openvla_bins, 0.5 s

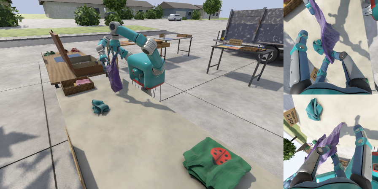R -333 -258 1272, 35 91 -21, 84 -20 51, 0, tips 0 -7 125, 76 0 122, 0 4 127, -75 0 122. L -216 -311 1085, -10 87 49, 57 -35 74, 0, tips 0 6 124, 76 0 122, 0 -6 127, -75 0 122. Base. Camera 640, -1 -87 -49

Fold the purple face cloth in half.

108 101 140 180 112 166 0 128 128 128 128 128 128 128 128 128 128 128 128 118 152 139 118 154 142 0 128 128 128 128 128 128 128 128 128 128 128 128 128 128 128
